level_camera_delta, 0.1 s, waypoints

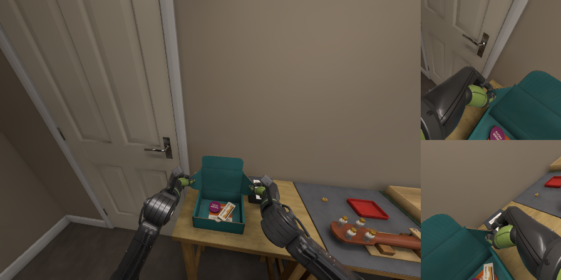R 167 422 399, -42 50 75, 87 0 49, 0, tips 14 40 123, 17 52 126, 6 44 64, -10 41 57, -21 40 51. L -76 423 434, 63 51 59, 68 1 -73, 0, tips 14 -42 124, 16 -54 126, 6 -44 65, -10 -41 58, -21 -40 53. Base. Camera 1450, 0 48 88, 100 0 0

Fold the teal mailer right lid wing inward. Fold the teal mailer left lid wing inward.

R464509485504514499500t504517493i504480491m500501498r500501499l500501499 L520510469504487499500t503482493i504522490m500499498r499499499l500499499 B500500500
